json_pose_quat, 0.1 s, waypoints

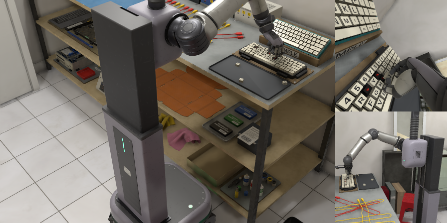R 554 -179 45, -1 0 -100, -5 -100 0, 5, tips 14 26 90, 15 51 92, 6 38 53, -8 35 47. Base. Camera -784 -1043 976, 50 60 -62, 75 -66 -4
{"arm": {"position": [0.554, -0.179, 0.045], "rotation": [0.000, -1.000, 0.027, 0.004], "gripper": 0.005, "thumb": [0.014, 0.026, 0.090], "index": [0.015, 0.051, 0.092], "middle": [0.006, 0.038, 0.053], "ring": [-0.008, 0.035, 0.047]}, "base": [0.000, 0.000, 0.000]}

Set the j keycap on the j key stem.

{"arm": {"position": [0.556, -0.179, 0.043], "rotation": [0.000, -1.000, 0.027, 0.002], "gripper": 0.000, "thumb": [0.015, 0.033, 0.088], "index": [0.016, 0.044, 0.088], "ring": [-0.008, 0.035, 0.048]}}
